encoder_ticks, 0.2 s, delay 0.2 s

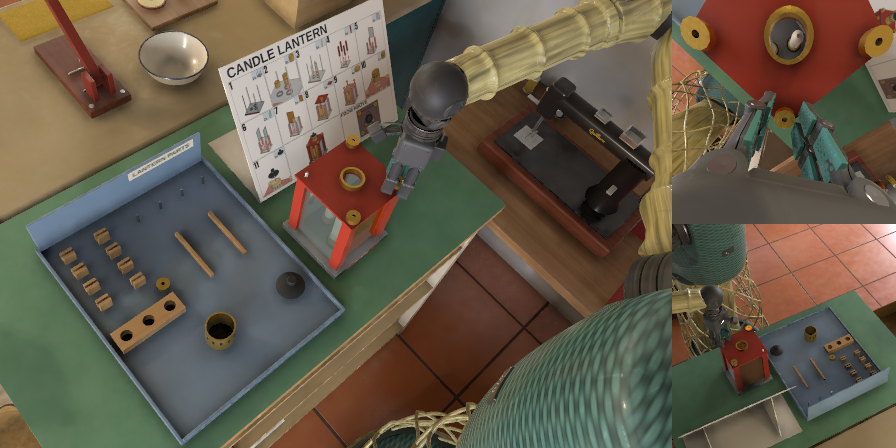R joints 114 66 68 135 -83 -83 46, 517 -258 214, 0 0 -100, 37 -93 0, 33. Torso joints 725. Base. Camera 356 394 1056, 19 -50 -85, -79 -59 17
3347,2797,2816,3586,1101,1102,2566,33,725,0,0,2048

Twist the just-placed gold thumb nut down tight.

3347,2797,2816,3586,1100,1103,2025,33,725,0,0,2048
